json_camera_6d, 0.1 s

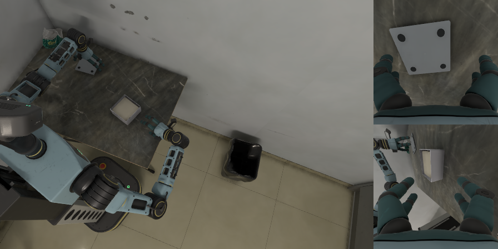R -194 3 1236, -74 -32 59, 33 60 73, 80, tips 19 -48 131, 19 48 131, -19 48 131, -19 -48 131. L -570 -359 1407, -8 36 93, 92 39 -7, 112, tips 19 83 120, 19 -83 121, -19 -83 121, -19 83 121. Base. Camera 2024, 8 -36 -93
{"right": {"position": [-0.194, 0.003, 1.236], "rotation": [0.587, -0.736, 0.337, 0.330, 0.597, 0.731], "gripper": 0.080, "thumb": [0.019, -0.048, 0.131], "index": [0.019, 0.048, 0.131], "middle": [-0.019, 0.048, 0.131], "ring": [-0.019, -0.048, 0.131]}, "left": {"position": [-0.570, -0.359, 1.407], "rotation": [0.386, -0.848, 0.364, 0.919, 0.387, -0.075], "gripper": 0.112, "thumb": [0.019, 0.083, 0.120], "index": [0.019, -0.083, 0.121], "middle": [-0.019, -0.083, 0.121], "ring": [-0.019, 0.083, 0.121]}, "base": [0.000, 0.000, 0.000]}

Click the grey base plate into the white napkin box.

{"right": {"position": [-0.194, 0.003, 1.236], "rotation": [0.586, -0.737, 0.337, 0.329, 0.597, 0.732], "gripper": 0.080, "thumb": [0.019, -0.048, 0.131], "index": [0.019, 0.048, 0.131], "middle": [-0.019, 0.048, 0.131], "ring": [-0.019, -0.048, 0.131]}, "left": {"position": [-0.585, -0.369, 1.426], "rotation": [0.295, -0.883, 0.364, 0.952, 0.304, -0.035], "gripper": 0.112, "thumb": [0.019, 0.083, 0.120], "index": [0.019, -0.083, 0.120], "middle": [-0.019, -0.084, 0.120], "ring": [-0.019, 0.083, 0.120]}, "base": [0.000, 0.000, 0.000]}
